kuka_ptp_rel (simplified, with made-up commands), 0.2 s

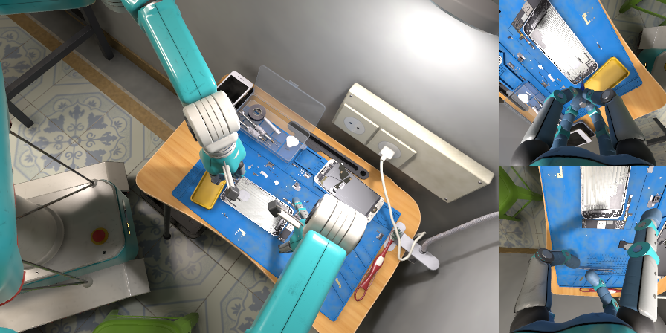R joints 104 59 -77 76 94 -85 48, 640 -271 80, 0 0 -100, 99 -14 0, 16, tips 0 -15 111, 93 0 111, 0 14 111, -95 0 110. L joints 123 19 -88 74 -83 75 -57, 539 -79 92, 9 -5 -99, -73 -68 -3, 3, tips 0 8 123, 8 0 123, 0 -8 123, -9 0 123. Torso joints 43. Base. Camera 474 -329 785, 15 33 -93, 95 -30 5

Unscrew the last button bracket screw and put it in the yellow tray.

R: GRIP(15.8)
L: PTP_REL {A1 0.34, A2 0.04, A3 -0.52, A4 0.20, A5 0.65, A6 -0.43, A7 25.61}
L: GRIP(0.0)
